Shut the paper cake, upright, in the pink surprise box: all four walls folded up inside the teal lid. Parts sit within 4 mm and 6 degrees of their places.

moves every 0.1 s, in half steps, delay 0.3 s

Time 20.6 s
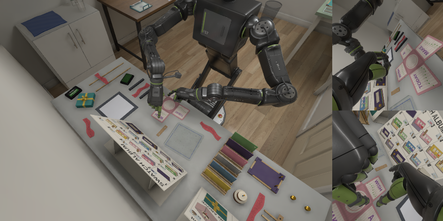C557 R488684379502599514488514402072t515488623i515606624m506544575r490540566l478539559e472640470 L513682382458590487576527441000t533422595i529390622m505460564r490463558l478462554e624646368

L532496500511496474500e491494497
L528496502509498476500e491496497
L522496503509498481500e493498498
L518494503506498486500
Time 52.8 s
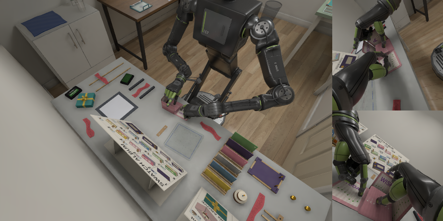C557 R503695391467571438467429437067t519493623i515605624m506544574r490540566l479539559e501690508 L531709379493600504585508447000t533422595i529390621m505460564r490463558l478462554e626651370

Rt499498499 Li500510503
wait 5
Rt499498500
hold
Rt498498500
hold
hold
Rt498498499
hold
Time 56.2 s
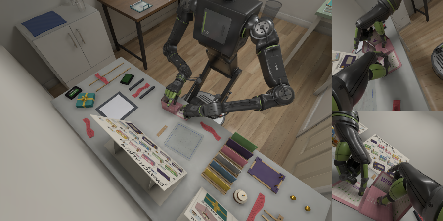C557 R503695391467571438466430437060t516498624i515603625m506544574r490540566l479539559e502690508 L531709379493600504585508448000t533422595i529390621m505460564r490463558l478462554e625651370

R514472523t500504493i500495500
R517470528i500496500
R519472534t500503494i500497500
R522478535t500506491i500496498e501502516
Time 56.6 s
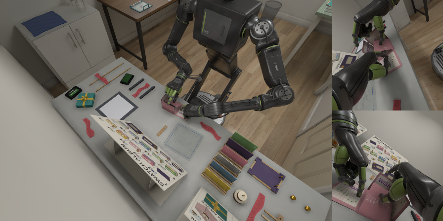C557 R504691393466571438467429437048t516506622i515595626m506544574r490540566l479539559e501690508 L531709379493600504585508447000t533422595i529390621m505460564r490463558l478462554e626651370

R522484535t500506491i500496496e502502518
R514492531505502496500t501507493i500495493
R502502520513506489500i500496492
R493508511520506485500t500503498i500496492 Li499509503
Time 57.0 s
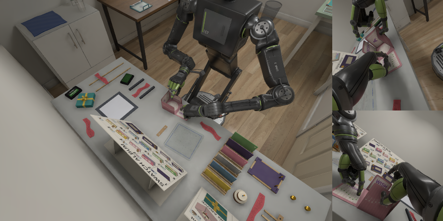C557 R509686400466571438467429438039t516513612i515589625m506544574r490540566l479539559e502691512 L531709379493600504585508447000t533422595i529390621m505460564r490463558l478462554e626651370

R492512507524506484500t500506499i500496492
R490512507527508485500t500505500i500496493
R490512509527508485500i500495494
R490512509524506484500t500501500i501495497
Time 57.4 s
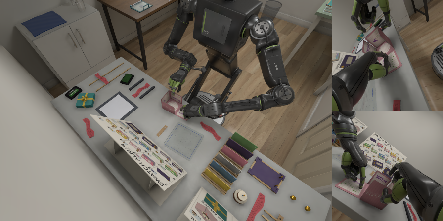C557 R509688404470580447459440432030t516518607i515583614m506544574r490540566l479539559e503691512 L531709379493600504585508447000t533422595i529390621m505460564r490463558l478462554e626651370

R490514507524506484500i501496499e497494470
R488514508526508483500t500499500i501495500e497494465
R490512507524508484500t500495500i501495500e502494466
R492512509523506486500i501495500
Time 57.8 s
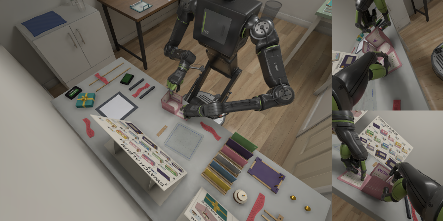C557 R507691406478591465449459424022t517523607i516576608m506544574r490540566l479539559e504691506 L531709379493600504585508447000t533422595i529390621m505460564r490463558l478462554e626651370

R492508507518506490500i500495500
R495504506512504492500i500495500
Ri500495500
R499502503i501495500
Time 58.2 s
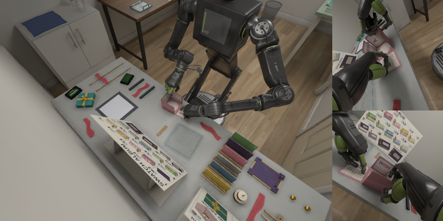C557 R506695408487598482442478422024t517519607i517570608m506544574r490540566l479539559e503690500 L531709379493600504585508447000t533422595i529390621m505460564r490463558l478462554e626651370

Ri501495500
Ri501495500
Ri500495500
Ri500495500
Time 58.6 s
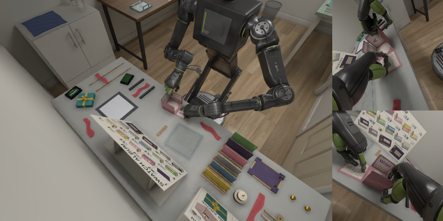C557 R506695408490599486440483422021t517518607i518564608m506544573r490540566l479539559e504689497 L531709379493600504585508447000t533422595i529390621m505460564r490463558l478462554e626651370

Ri500495500
Ri501495500
Ri501495500
Ri501495500
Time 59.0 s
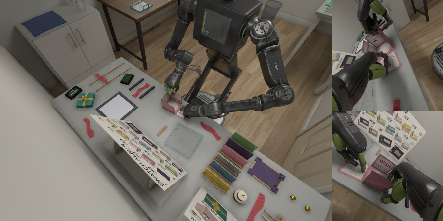C557 R506695408490599486440483422018t517518607i518558608m506544573r490540566l479539559e504689497 L531709379493600504585508447000t533422595i529390621m505460564r490463558l478462554e626651370

Rt500504499i500498498
Rt500508498i501495496m500500498r500501498l500500498
Rt501511498i502492494m500500497r500500497l500500497
Rt501509498m500500497l501500497
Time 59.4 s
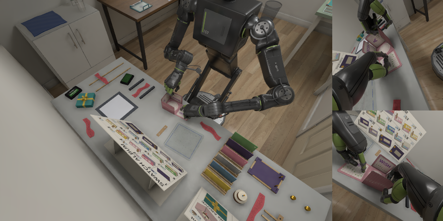C557 R506695408490599486440483422015t517518607i519553609m506544573r490540566l479539559e504689497 L531709379493600504585508447000t533422595i529390621m505460564r490463558l478462554e626651370

Rt501509498i500492496m500500497r500500497l501501497
Rt501509498i499496500m500500497r500500497 Li499509502
R502502506t501508498i501493498m500500497l500500498
R504504507t500508497i501491495m500500497r500500497l500500498
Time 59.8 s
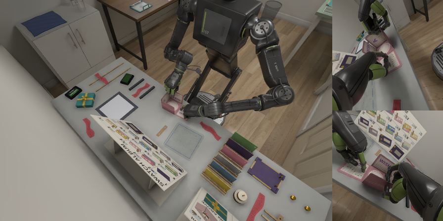C557 R505695408490599487440483422000t517530604i521546603m506544570r491540563l479539556e504689497 L531709379493600504585508447000t533422595i529390621m505460564r490463558l478462554e626651370

R506506511i502490493m500500497l500500498 Li499509503
R506510513m500500497r499501497l500501498 Li499510503
R507510515m500501498l500501498
R506510513
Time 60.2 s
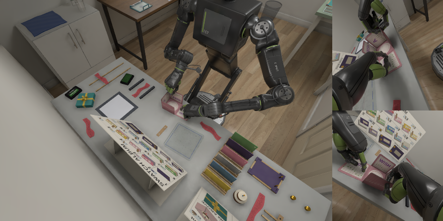C557 R506695409489598486440482422000t518534606i520547606m506544566r491540559l479540554e504689498 L531709379493600504585508447000t533422595i529390621m505460564r490463558l478462554e625651370

Rm500501499r500501499l500501499
hold
Li499510504
Rr500502499
